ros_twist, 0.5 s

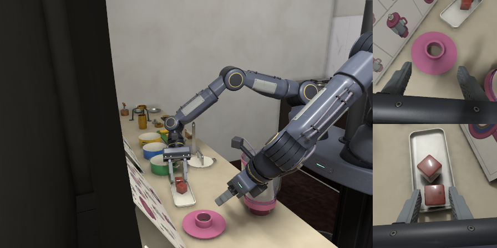R 662 -156 36, 14 63 -77, 98 -21 0, 42. L 620 177 147, 31 -57 -76, -88 -48 0, 70. Base. Camera 937 769 572, -30 -90 -31, -94 33 -3

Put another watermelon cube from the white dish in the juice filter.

right_twist: {linear: {x: 0.000, y: -0.001, z: 0.000}, angular: {x: 0.00, y: 0.00, z: 0.00}}
right_gripper: {position: 0.033}
left_twist: {linear: {x: 0.000, y: 0.000, z: 0.000}, angular: {x: 0.00, y: 0.00, z: 0.00}}
left_gripper: {position: 0.070}
cmd_vel: {linear: {x: 0.000, y: 0.000}, angular: {z: 0.000}}
